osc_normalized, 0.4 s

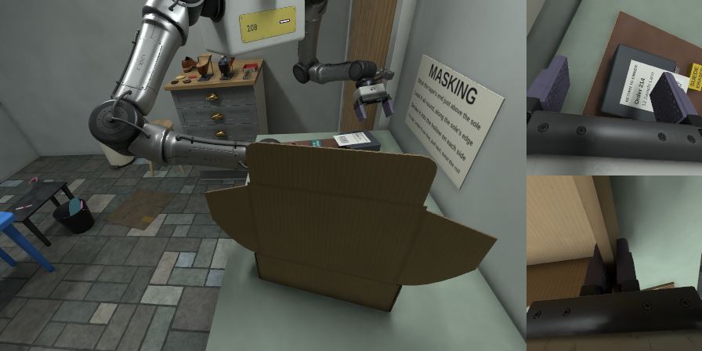R 409 -263 85, 0 1 -100, -81 -59 0, 10. L 324 267 163, 65 -28 -70, -40 -92 0, 94. Base. Camera 796 -522 564, -68 42 -60, 58 81 -9

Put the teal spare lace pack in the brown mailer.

[0.125, -0.214, 0.004, 0.005, 0.006, 0.430, 0.86, 0.000, 0.000, 0.000, 0.000, 0.000, 0.000, -1.00, 0.000, 0.000, 0.000]
